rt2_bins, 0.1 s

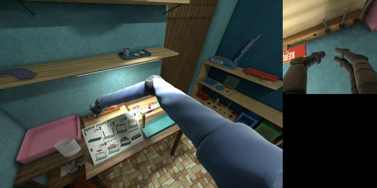R 975 282 142, 76 24 -61, -5 95 30, 26, tips 0 -25 176, 15 23 178, -15 23 178. Base. Head -11 37. Camera 145 -17 908, 78 -15 -61, -18 -98 0

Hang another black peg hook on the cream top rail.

0 129 131 120 128 128 128 212 128 128 128 128 128 128 128 128 128 128 128 128 128 128
